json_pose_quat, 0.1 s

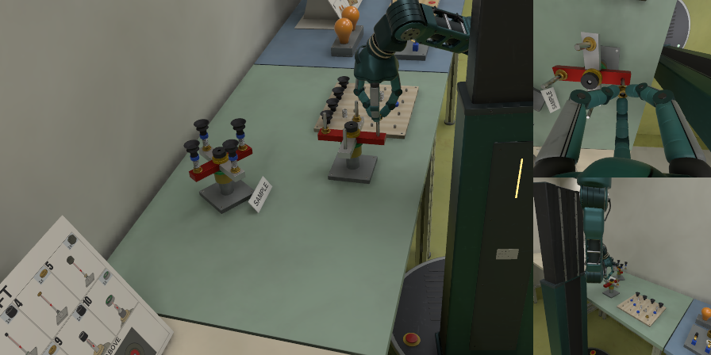R -24 278 166, 0 0 -100, -61 -79 0, 12, tips 0 -13 152, 13 7 152, -12 7 152. Base. Camera -1213 316 877, 79 15 -59, 10 -99 -12
{"arm": {"position": [-0.024, 0.278, 0.166], "rotation": [0.001, 0.947, -0.321, 0.001], "gripper": 0.012, "thumb": [0.000, -0.013, 0.152], "index": [0.013, 0.007, 0.152], "middle": [-0.012, 0.007, 0.152]}, "base": [0.000, 0.000, 0.000]}

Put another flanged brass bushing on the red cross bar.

{"arm": {"position": [-0.024, 0.278, 0.165], "gripper": 0.000, "thumb": [0.000, -0.009, 0.150], "index": [0.008, 0.004, 0.150], "middle": [-0.006, 0.003, 0.149]}}
